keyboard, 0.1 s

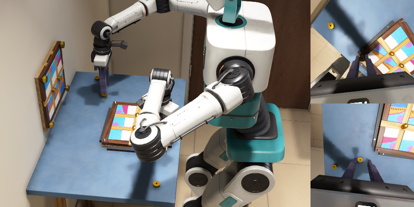R -189 1147 1624, 0 100 0, -11 0 -99, 42. L 32 1146 1310, 0 100 0, -76 0 65, 22. Base. Camera 1207, 1 60 80, 100 -1 0

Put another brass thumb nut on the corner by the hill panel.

R> a1 f1 w2 L> x9
